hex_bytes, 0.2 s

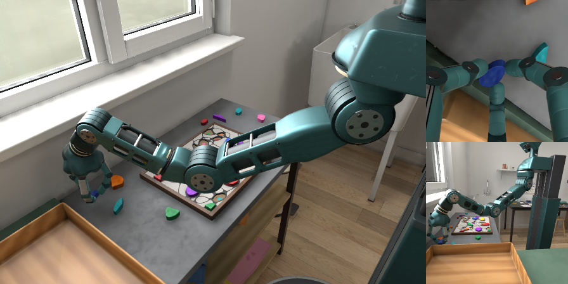R -329 607 616, 0 100 -1, 92 0 -39, 22, tips 0 -20 152, 16 9 152, -16 9 152. Base. Camera 1447, 0 58 81, 100 1 0

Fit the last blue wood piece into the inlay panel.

800805802800800800F37800800800800800800800800800800800800
